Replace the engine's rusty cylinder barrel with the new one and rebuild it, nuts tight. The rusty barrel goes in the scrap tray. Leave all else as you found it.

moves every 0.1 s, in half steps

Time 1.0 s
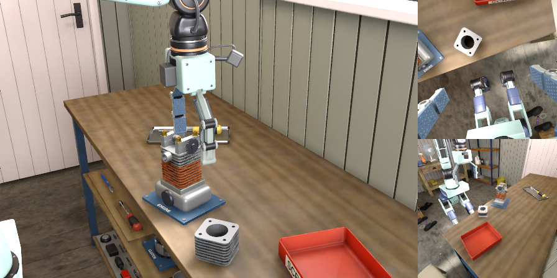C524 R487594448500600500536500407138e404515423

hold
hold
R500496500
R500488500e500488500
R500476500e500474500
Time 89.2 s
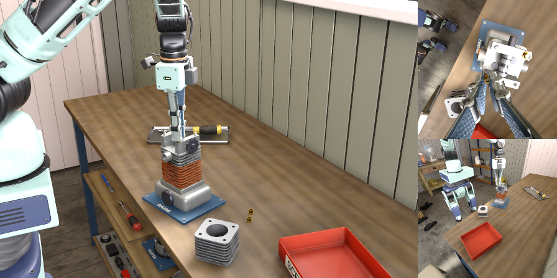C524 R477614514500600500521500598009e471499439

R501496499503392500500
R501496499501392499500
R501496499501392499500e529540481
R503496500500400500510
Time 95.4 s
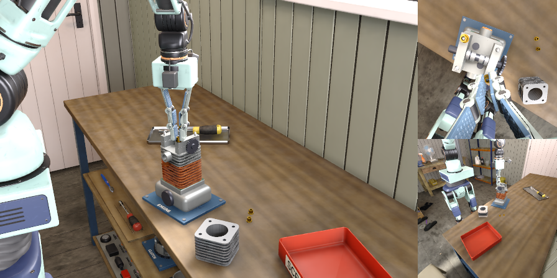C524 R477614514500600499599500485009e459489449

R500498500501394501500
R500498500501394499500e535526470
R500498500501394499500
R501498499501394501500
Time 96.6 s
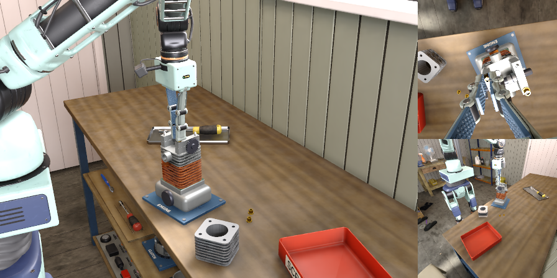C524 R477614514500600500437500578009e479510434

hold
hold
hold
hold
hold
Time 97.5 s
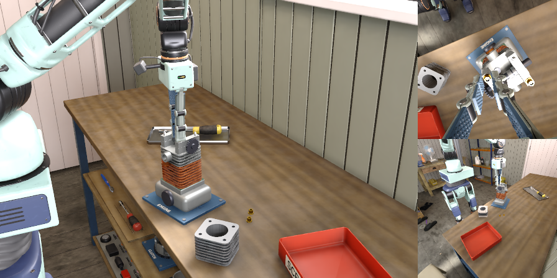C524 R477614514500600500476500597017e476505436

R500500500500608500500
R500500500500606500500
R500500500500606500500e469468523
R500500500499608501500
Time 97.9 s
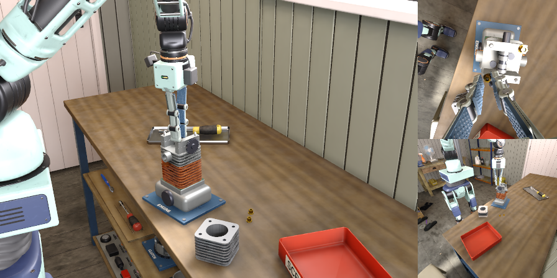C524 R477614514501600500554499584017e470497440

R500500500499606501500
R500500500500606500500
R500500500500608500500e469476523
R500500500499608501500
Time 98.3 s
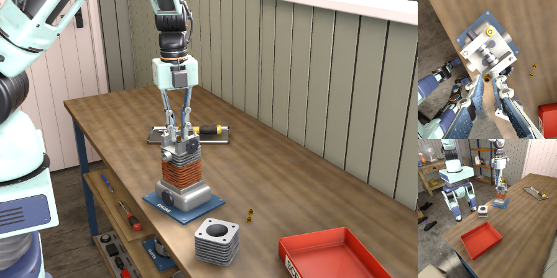C524 R477614514500600500598500520017e463491446

R500500500499606501500
R500498500500606500500
R500498500500606500500e472482523
R500500500500606500500
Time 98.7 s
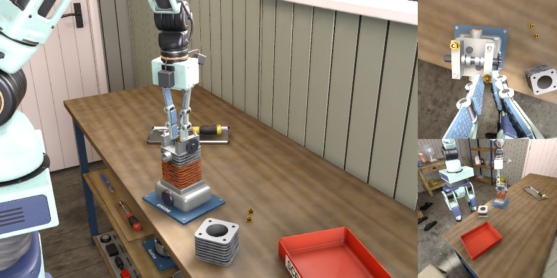C524 R477614514500600500582500443017e456487451

R500502500499608501500
R500500500499608501500
R500500500499606499500e478490520
R500500500499606499500
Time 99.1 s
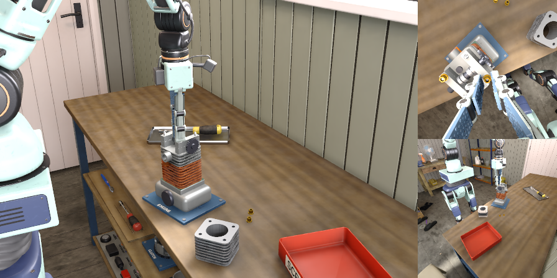C524 R477614514500600500516500401017e450484456

R500500500500606500500
R500500500500606500500
R500500500500606500500
R500500500500606500500
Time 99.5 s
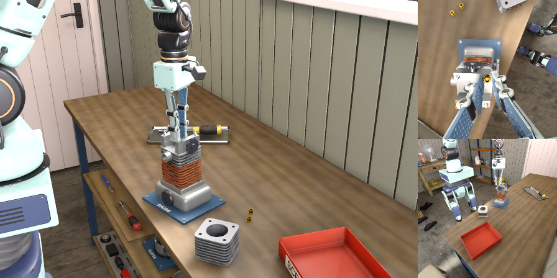C524 R477614514500600500440500420017e445482461

R500500500500606500500
R500500500500600500500
R500500500500562500500e492500506
hold
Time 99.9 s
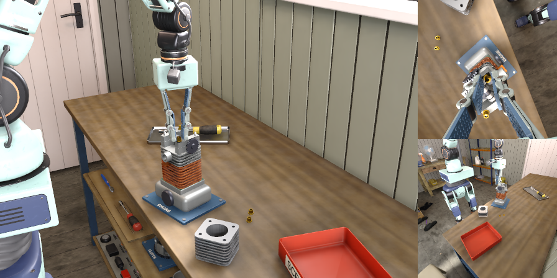C524 R477614514500600501403500475017e441481464

R501500499500502500500
R500500500500500500483
R500500500
hold
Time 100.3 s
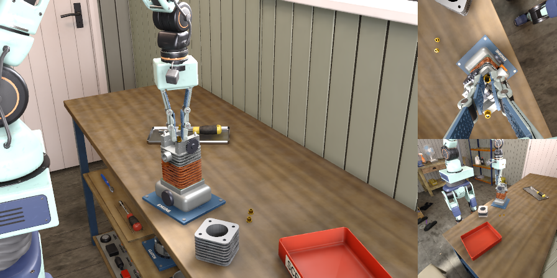C524 R477614514500600501403500476010e441482464

hold
hold
hold
R501500499500492500500
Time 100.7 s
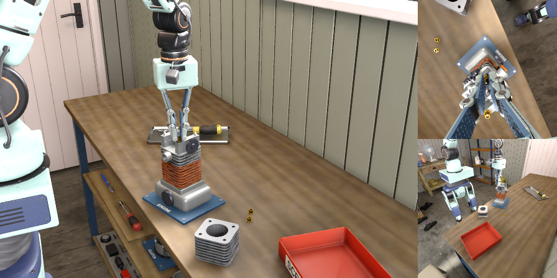C524 R477614514500600501403500476009e441482464

R500500500500454500500
R500498500500416500500
R500498500500398500500
R500498500500394500500
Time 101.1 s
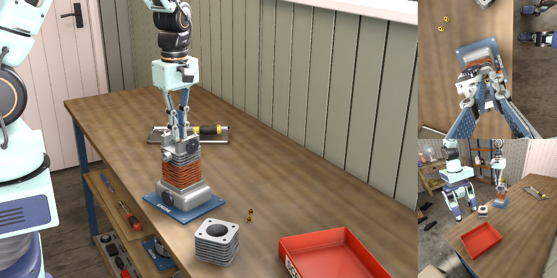C524 R477614514500600500428500431009e444482461

R500498500500392500500
R500498500500394500500e526508476
R500498500500394500500
R500498500501394501500
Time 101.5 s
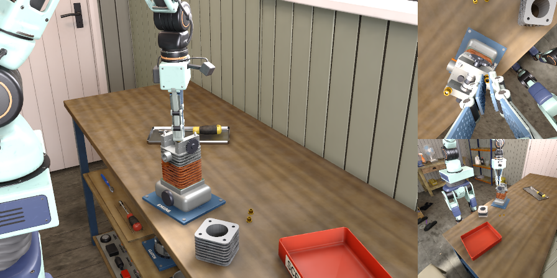C524 R477614514500600499501499400009e449484457

R500498500501394501500
R500498500501392499500
R500498500501392499500e529512473
R500498500501394501500
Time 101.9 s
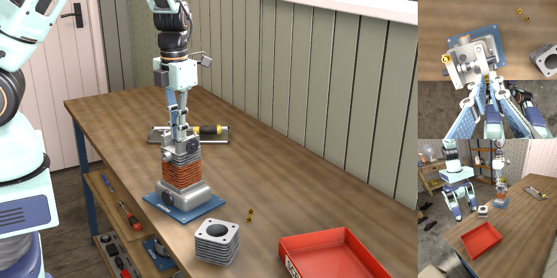C524 R477614514501600499573499431009e455486452

R500498500501394501500
R500498500500394500500
R500498500500394500500
R500498500500392500500e532524470
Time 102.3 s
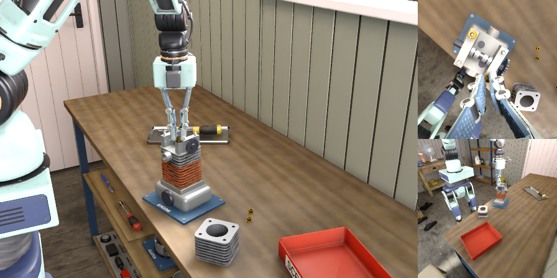C524 R477614514500600499600500504009e461490447

R500498500503392500500
R501498499503394500500
R500498500500394500500
R500498500500392500500e535532473
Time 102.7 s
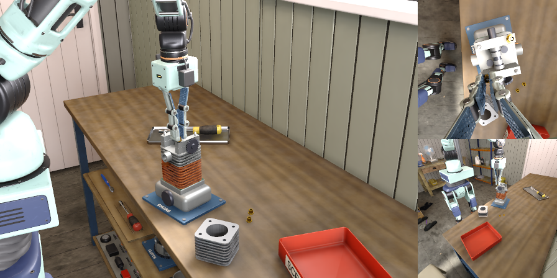C524 R477614514500600500566500575009e468496441

R500498500500392500500
R500498500503394500500
R500496500503394500500e529536473
R500496500501394499500
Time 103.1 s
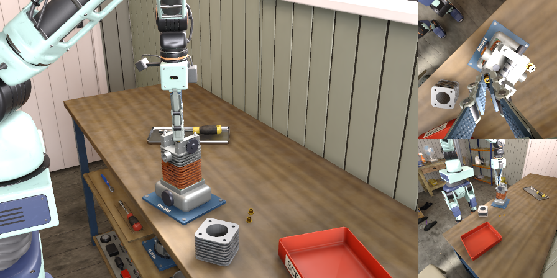C524 R477614514500600500491500600009e475504436

R500496500500394500500
R500496500500400500510e525538480
R500496500501436499508
R500498500
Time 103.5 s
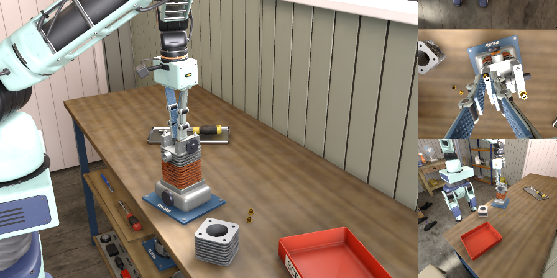C524 R477613514501600500432500573017e480511433

R499502499
hold
hold
hold
hold
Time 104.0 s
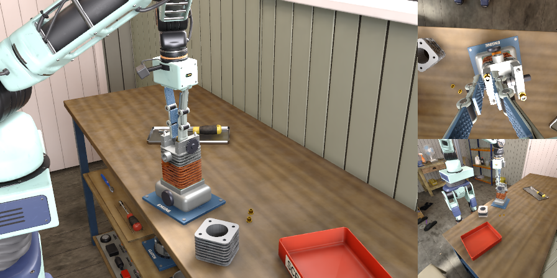C524 R477614514501600500431500572017e480511433

hold
R500500500499544501500
R500500500499590501500
R500500500500606500500e476462516
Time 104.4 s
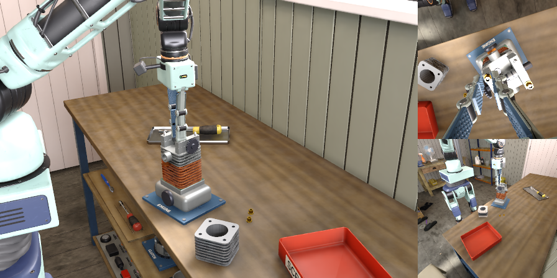C524 R477614514500600500467500594017e478507435

R500500500500606500500
R500500500500608500500
R500500500500608500500
R500498500500606500500e472470520
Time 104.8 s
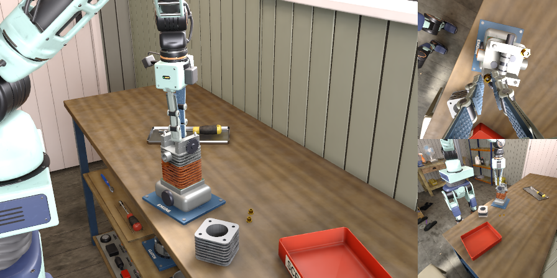C524 R477614514501600500545500589017e471499439

R500498500499606501500
R500500500499606501500
R500500500500606500500
R500500500500608500500
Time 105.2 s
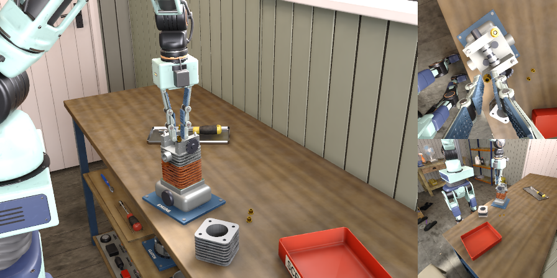C524 R477614514500600500596500529017e464492444

R500500500500608500500e469478523
R500500500500606500500
R500500500499606501500
R500498500499606501500
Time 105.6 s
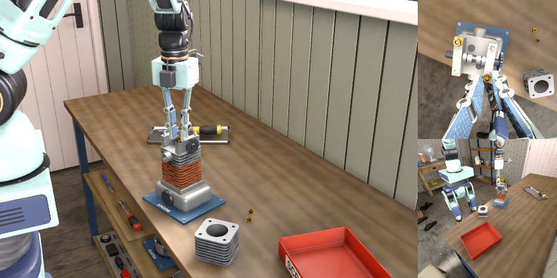C524 R477614514500600500587500451017e458488450

R500500500500608500500e473484522
R500500500500606500500
R500500500500606500500
R500500500500606500500
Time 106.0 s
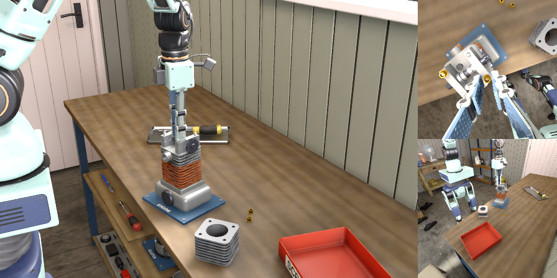C524 R477614514500600500525500403017e451484455

R500500500499606501500
R500500500499606501500e479494519
R500500500499606499500
R499500499499606499500
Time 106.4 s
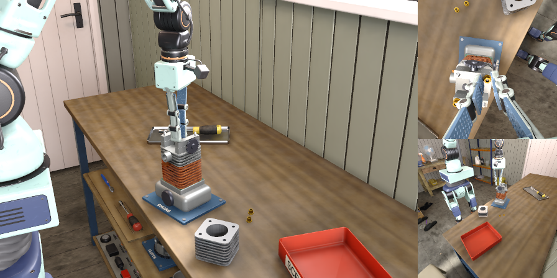C524 R477614514500600500448500415017e446483459

R500500500500606500500
R501500501500606500500
R500500500500598500500e486498514
R500500500500562500500
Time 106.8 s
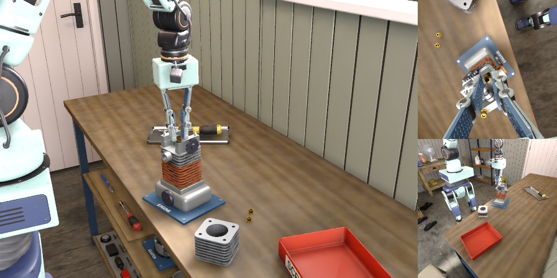C524 R477614514500600500404500472017e441482463

hold
hold
R500500500500500500483
hold
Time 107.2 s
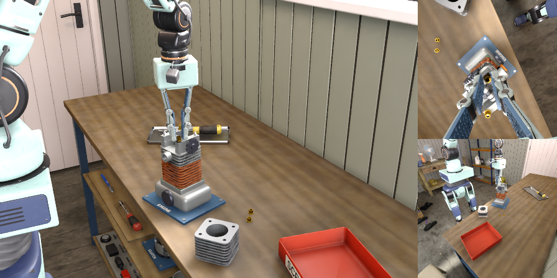C524 R477614514500600500403500477012e441481464

hold
hold
hold
hold
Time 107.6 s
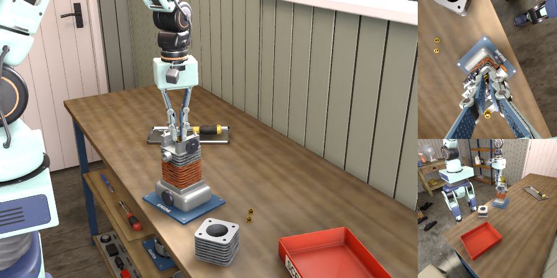C524 R477614514500600500403500476009e441481464

R500500500500492500500
R500500500500456500500
R500500500500418500500
R500500500500400500500
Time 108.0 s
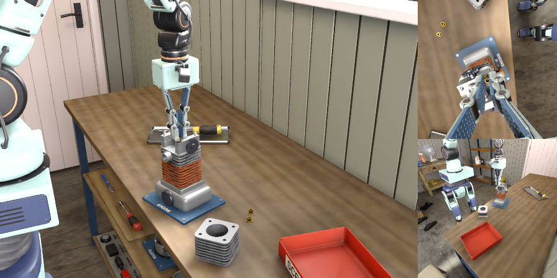C524 R477614514500600500421500439009e443482462

R500500500500396500500
R500500500500396500500
R500498500501396499500e525508477
R500498500501396499500
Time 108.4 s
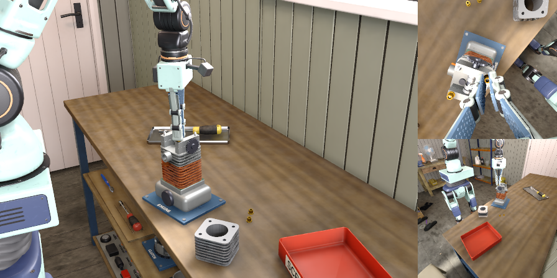C524 R477614514500600500488500401009e447483458

R500498500501396501500
R500498500501398501500
R500498500500396500500
R500498500500396500500
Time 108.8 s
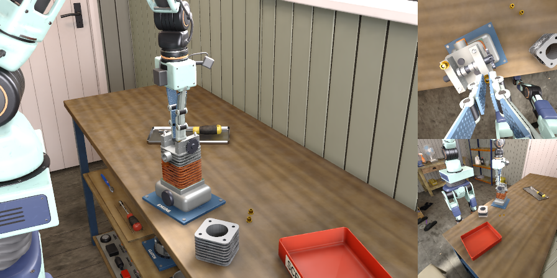C524 R477614514500600499561499421009e453485454

R500498500500396500500e531516471
R500498500500396500500
R501498499501396501500
R501498499501396501500
